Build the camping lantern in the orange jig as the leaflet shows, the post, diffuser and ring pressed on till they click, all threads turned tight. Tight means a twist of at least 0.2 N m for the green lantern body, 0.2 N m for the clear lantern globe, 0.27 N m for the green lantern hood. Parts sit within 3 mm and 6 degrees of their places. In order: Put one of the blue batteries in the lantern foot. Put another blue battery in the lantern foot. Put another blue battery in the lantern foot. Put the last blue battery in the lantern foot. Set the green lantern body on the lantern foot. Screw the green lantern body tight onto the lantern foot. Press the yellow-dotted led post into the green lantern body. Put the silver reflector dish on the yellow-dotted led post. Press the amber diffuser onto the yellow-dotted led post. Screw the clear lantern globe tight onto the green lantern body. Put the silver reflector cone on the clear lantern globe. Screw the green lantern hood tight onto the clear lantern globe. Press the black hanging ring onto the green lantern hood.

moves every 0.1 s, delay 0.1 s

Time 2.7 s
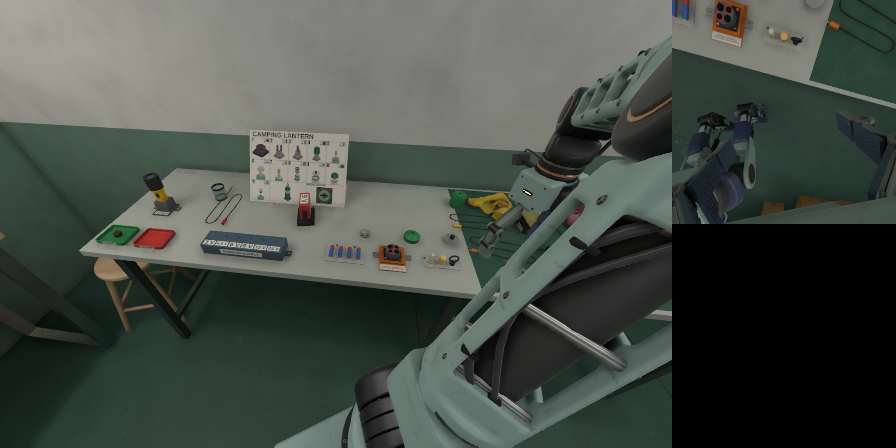C542 R595604347499600499593501538138e550508277

hold
B505499500
B516498500
B525496500
B526496500
B515497500
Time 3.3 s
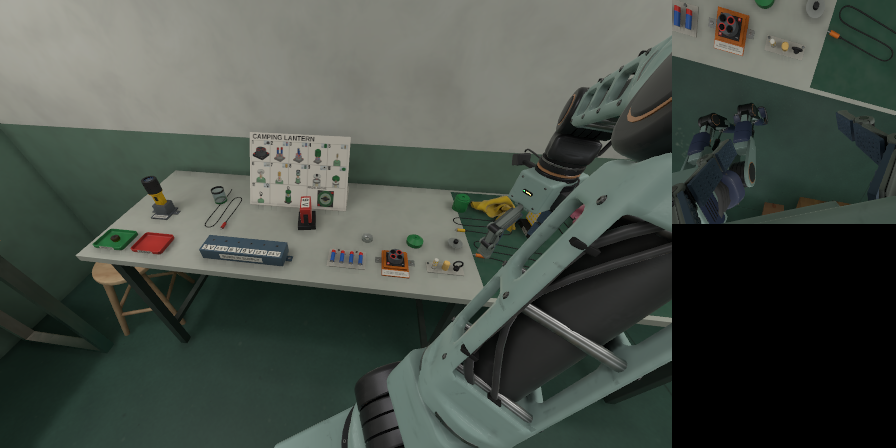C542 R595604346499600499593501538138e550508275

hold
hold
hold
hold
hold
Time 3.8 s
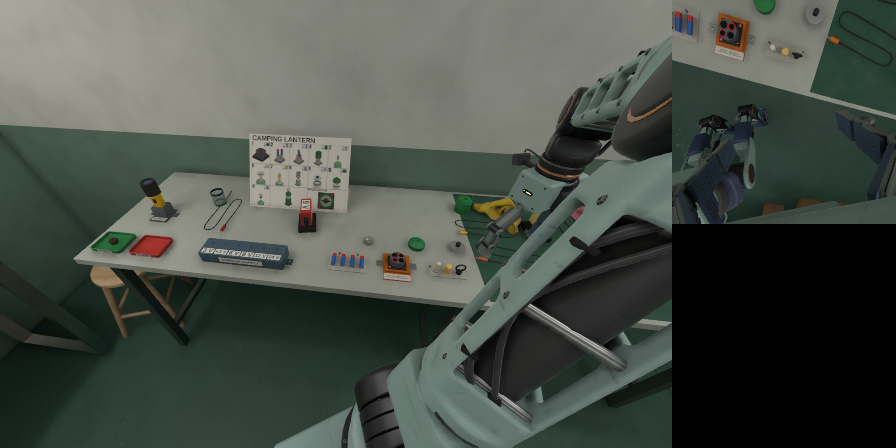C542 R595604347499600499593501538138e550508277

R495504503499501500500
R488509508497503500500
R478516515494504501500
R469522521492506501460
R463526524491507500460
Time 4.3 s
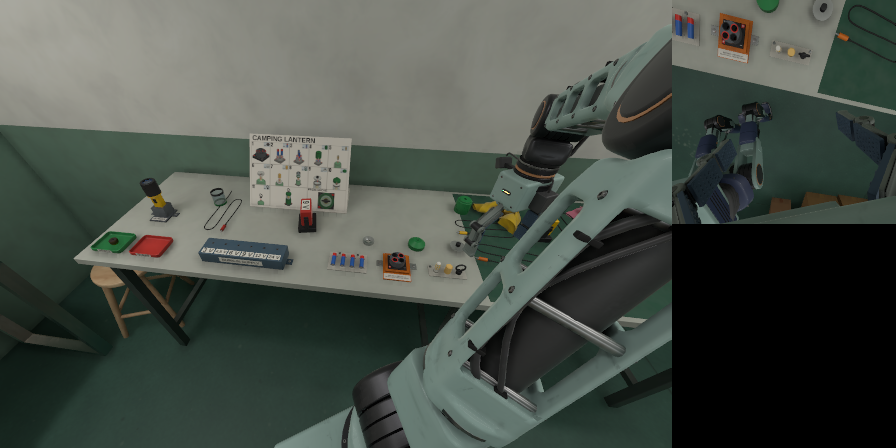C542 R589609351498600493594504533138e552509281

R461527525491508500460
R461527525491508500460
R462527526491508500460
R461527525491508500460
R462527525491507500460e505528544
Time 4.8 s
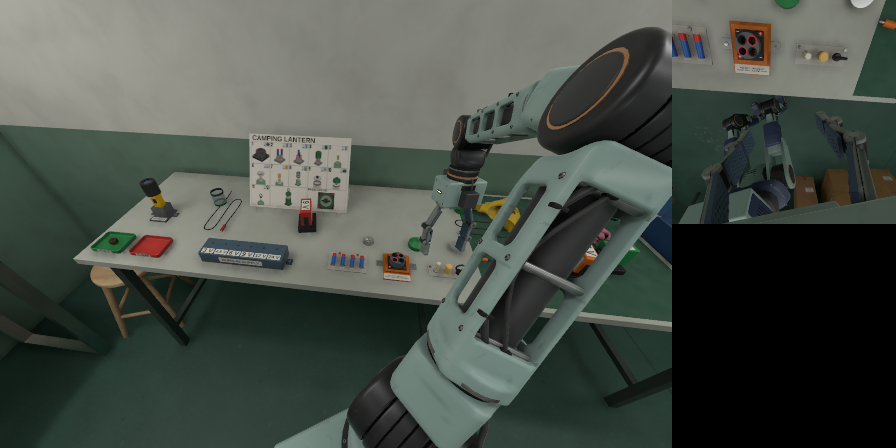C542 R568624365497597475598508518085e559518301

R461528525491507499460e502531546
R462528525491507499460
R461527525491508499473
R461527525491508498500
R462527524490507498500
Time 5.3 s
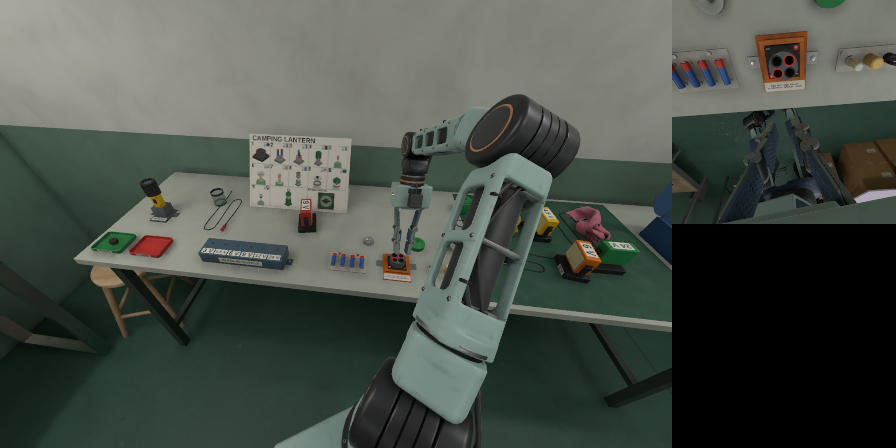C542 R547639379494591458600508502022e558536326

R462527524491506498500
R463528525491506497500
R464527523491506497500
R469526519493505498500
R478523514496504498500
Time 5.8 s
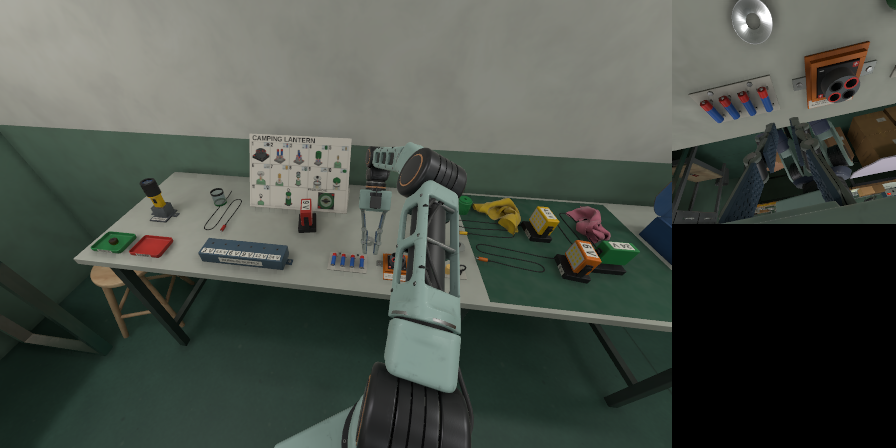C542 R527653392492582443599502489022e543563348

R489517508498503499500
R496511503
R500505501
hold
hold
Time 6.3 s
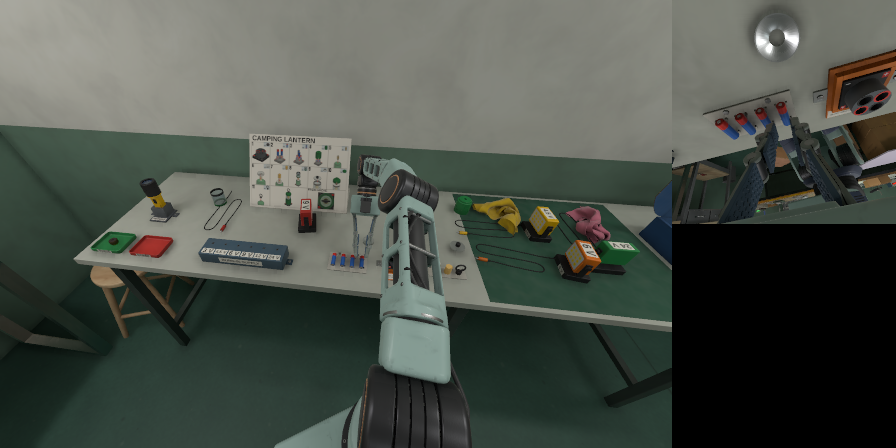C542 R522660395491580440599500486022e536577354

hold
R501502501
R502505501
R503509501
R503511501500499500500
R501510501
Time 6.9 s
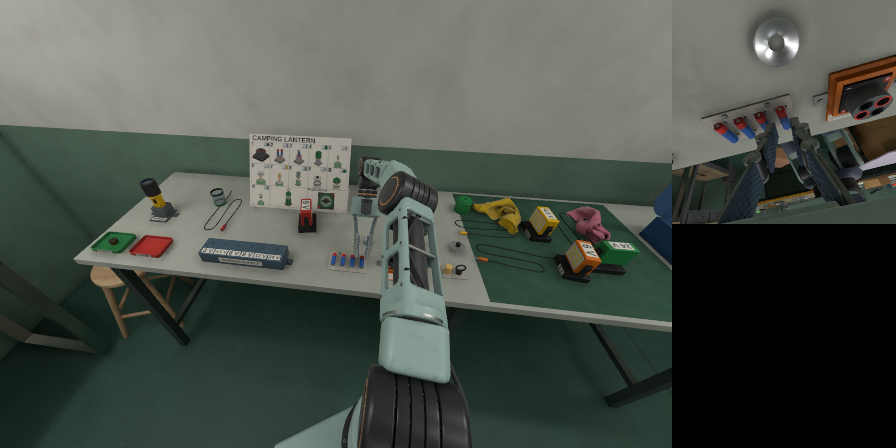C542 R523662395491580440599500486022e536578354

R500508500500500500479
hold
hold
hold
hold
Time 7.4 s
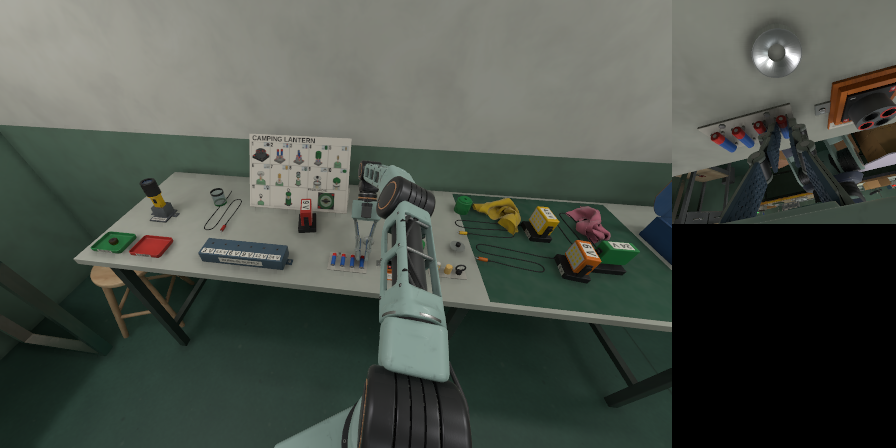C542 R523666395492580440599500486014e536581354

hold
hold
R500497500
R500492500500500499500
R501485500501502496500
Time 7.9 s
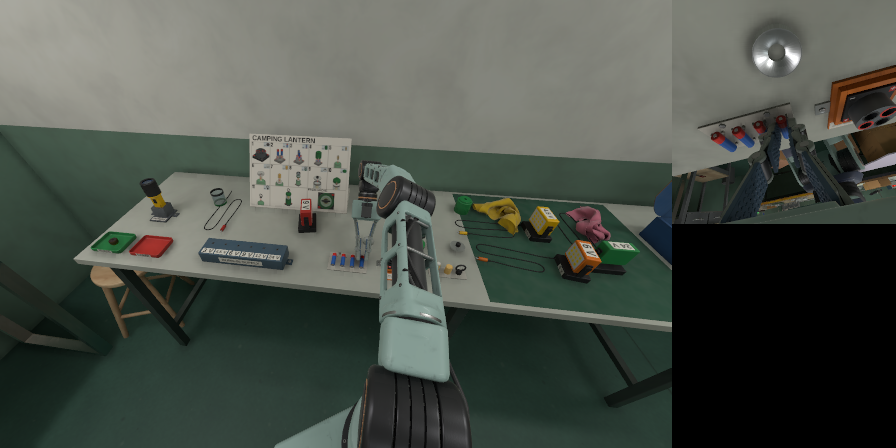C542 R523665395492580440599500486013e536580354

R503480499503506491500e504474495
R507481498505512482500
R511484496507518473500
R513488495509521467500
R514491495512523465500
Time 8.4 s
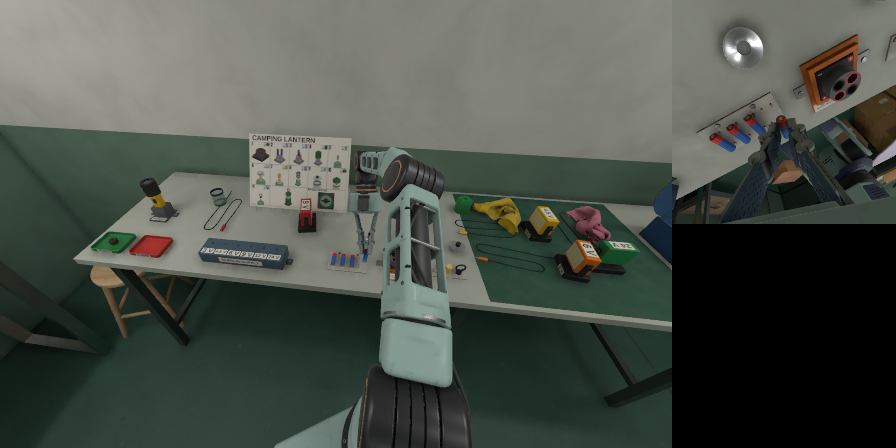C542 R526656394504584447592476469013e535565351

R514492495515524465500
R514491496517524466500
R514491496519524467500e472478489
R514492496521524468500e471483490
R514492495523523469500e468485489
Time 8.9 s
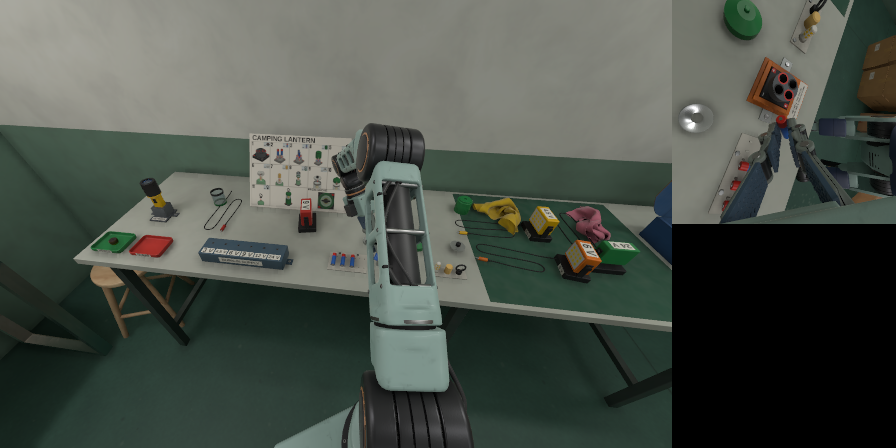C542 R534652392539583461540446426013e521548345

R513491495526522470500e466488489
R512492495527520472500e467493490
R512494496526518474500e468500493
R510499497521514479500e473507498
R506505497515510485500e480511501
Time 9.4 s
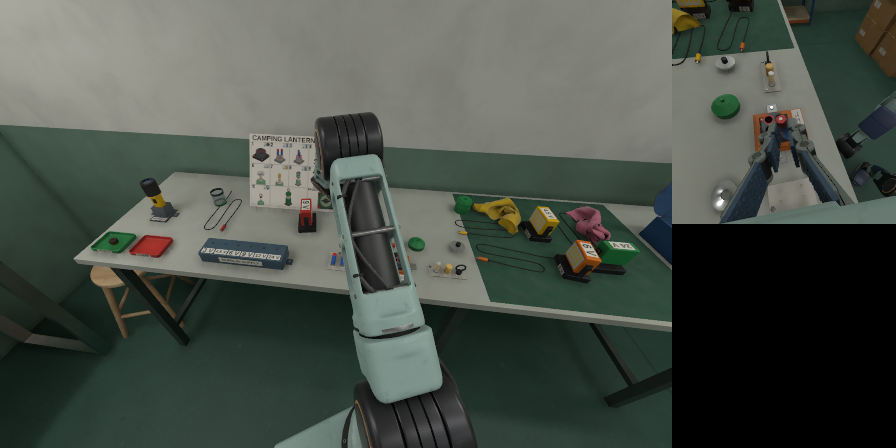C542 R542648389569568476483483403013e503543340

R504508498508505492500
R501508499503502497500
R500505500
hold
hold
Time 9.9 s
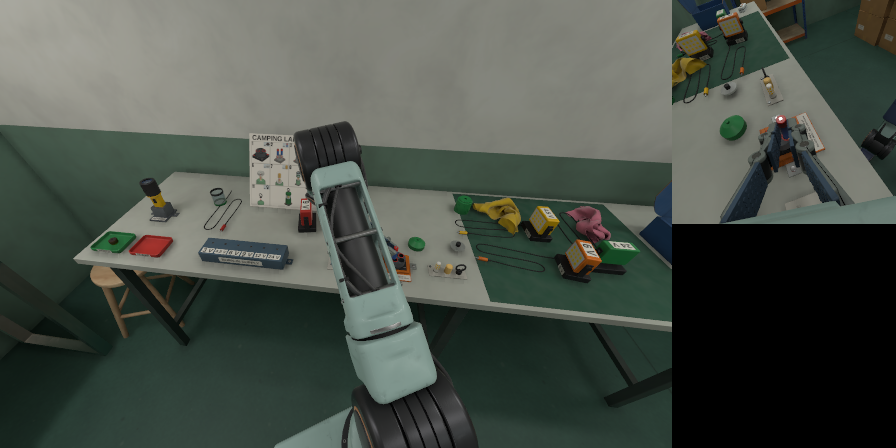C542 R544651388577560478472500404013e497547340

R502504501
R504507501
R504506500
R501503500
R500502500
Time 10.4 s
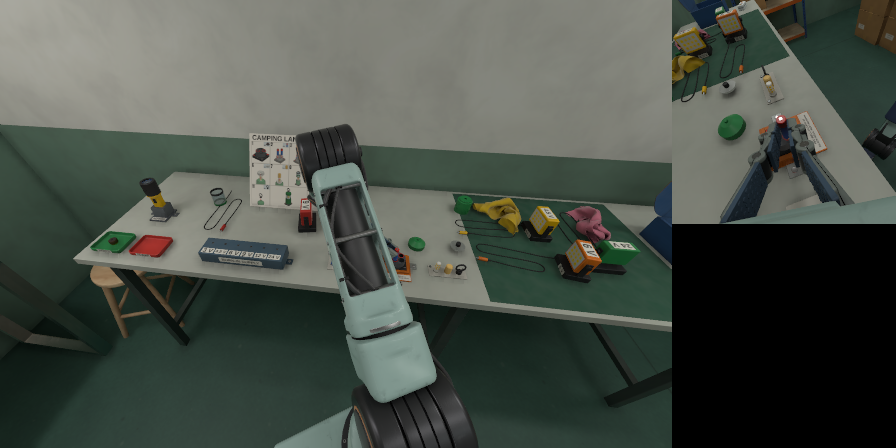C542 R545653388577560478472500404013e498549341

R500503500
R500504500
R500504500
hold
hold
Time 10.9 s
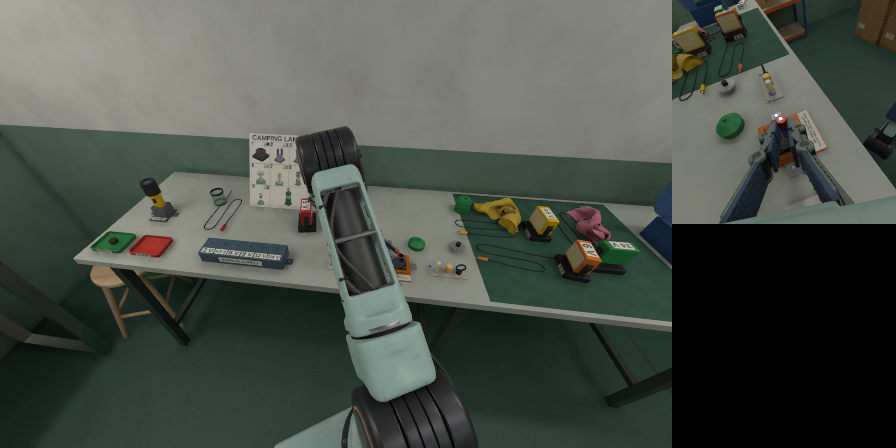C542 R545654388577560478472500404013e498550342

hold
R500504500
R500507500
R500509500
R500508500500500500510
R500504500500500500508
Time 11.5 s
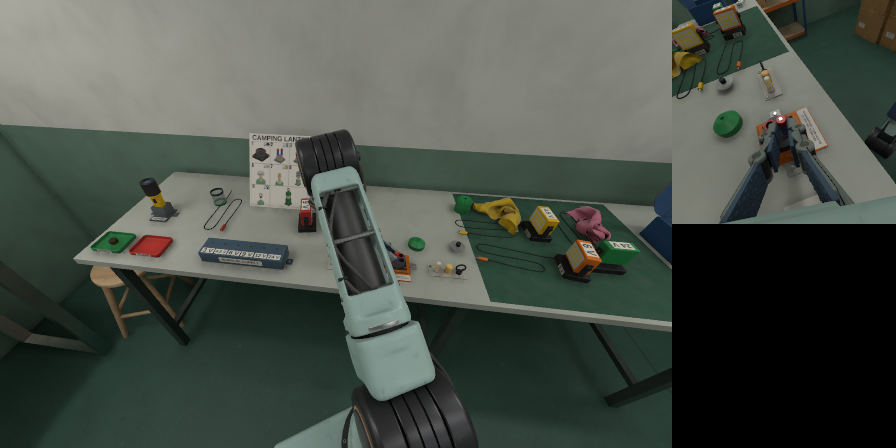C542 R545657388577560478472500404013e497552343

hold
hold
hold
R500497500
R500491500499500501500
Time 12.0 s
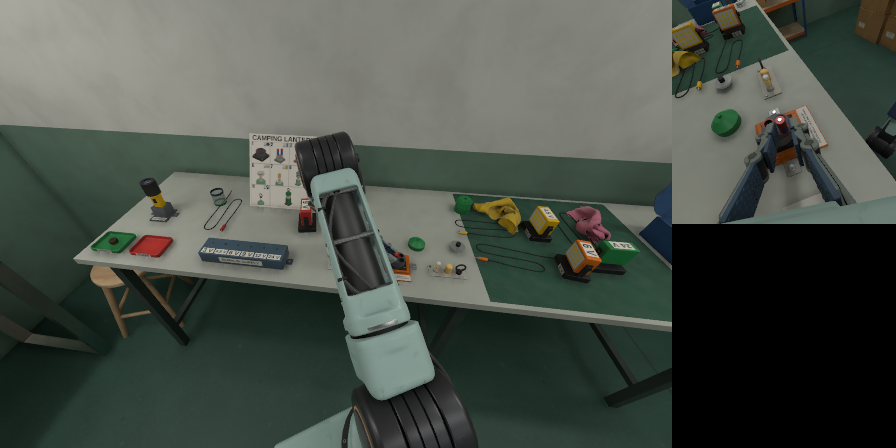C542 R545658388577560478472500404021e497552343

R500483500496498504500
R499477500492495507500
R496479501485491514500
R492484502478487520500
R487492504475484525500e534493503
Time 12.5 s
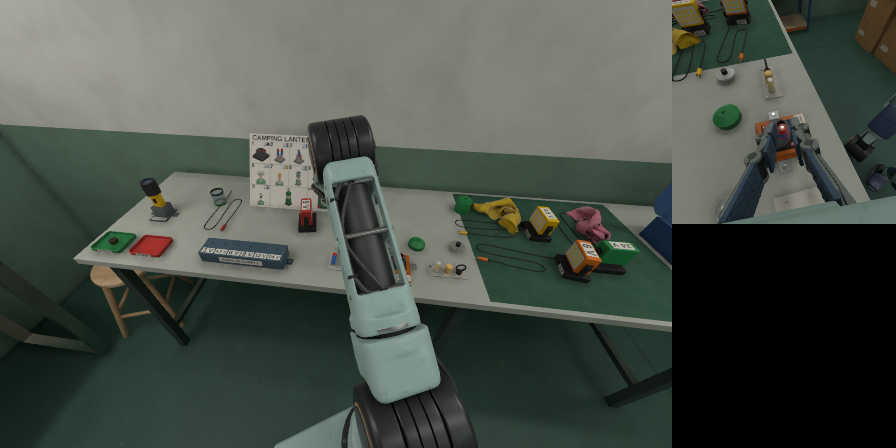C542 R544648389569568475484480403021e503545340

R481500505474481528500e534503508
R479506506475479529500
R477509506477478530500
R477510506479478531500
R478511506481477532500
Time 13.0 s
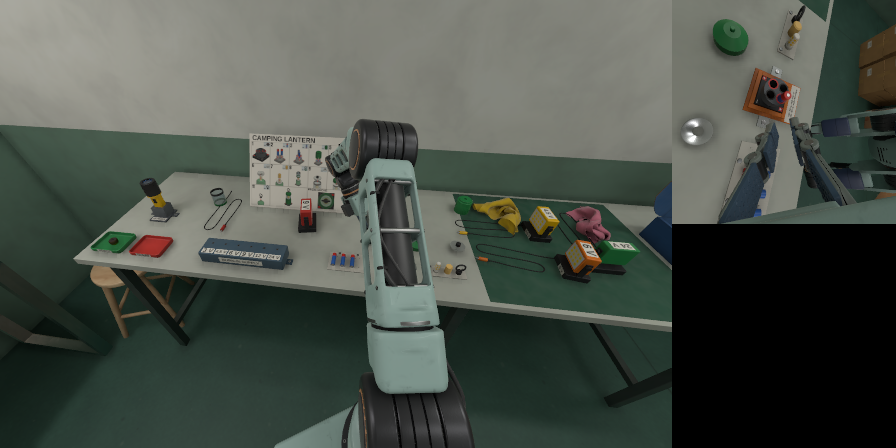C542 R532650391539583460540446426021e519547344

R478511507483477534500
R477510506485477535500
R478510506488477534500
R479511505491478533500
R483513504493482528500
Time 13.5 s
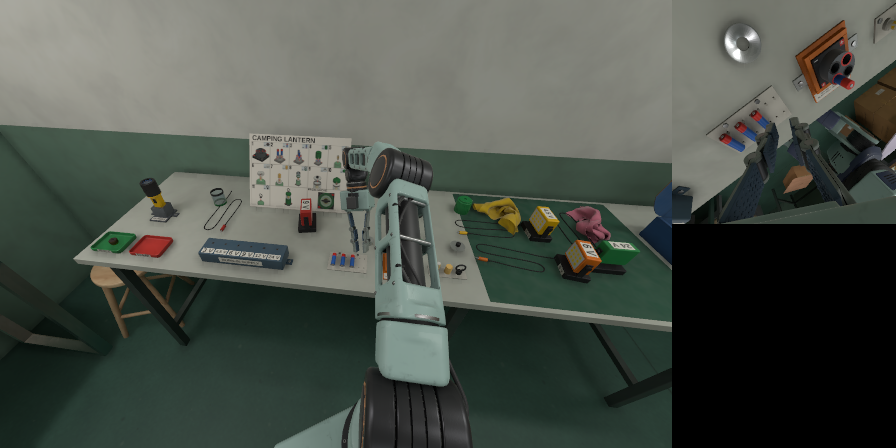C542 R520655395505584446591474469021e530564351

R487514503495486522500
R492512502497493513500
R497509501499497505500
R499505500500499501500
hold
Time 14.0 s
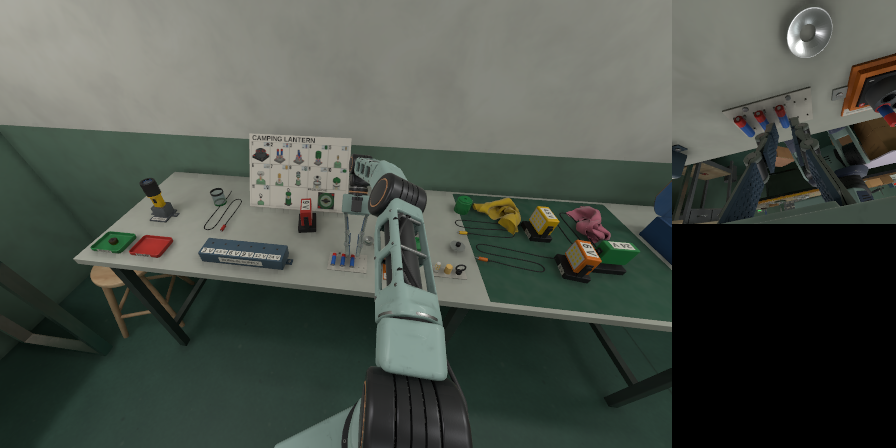C542 R515661396491580440599500486021e531579355

hold
hold
R501502500
R501505500
R501509500
R500510500
